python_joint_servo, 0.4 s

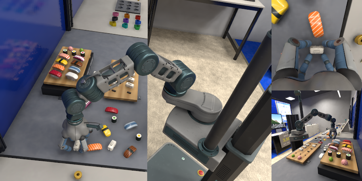R joints -24 -49 49 73 0 57 -13, 358 529 821, 0 0 -100, 8 100 0, 53, tips 0 -36 158, 36 0 157, 0 36 157, -36 0 158. Torso joints 550. Base. Camera -125 830 1660, 44 -60 -67, -72 -68 13
arm.servo_j([-0.416, -0.851, 0.860, 1.276, 0.006, 1.001, -0.226])
arm.gripper.move(0.053)
arm.move_thumb(0.000, -0.036, 0.158)
arm.move_index(0.036, 0.000, 0.157)
arm.move_middle(0.000, 0.036, 0.157)
arm.move_ring(-0.036, 0.000, 0.158)
torso.move(0.550)
base.move(0.000, 0.000, 0.000)

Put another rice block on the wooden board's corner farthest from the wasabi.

arm.gripper.move(0.042)
arm.move_thumb(0.000, -0.029, 0.158)
arm.move_index(0.031, 0.000, 0.157)
arm.move_middle(0.000, 0.031, 0.157)
arm.move_ring(-0.029, 0.000, 0.158)
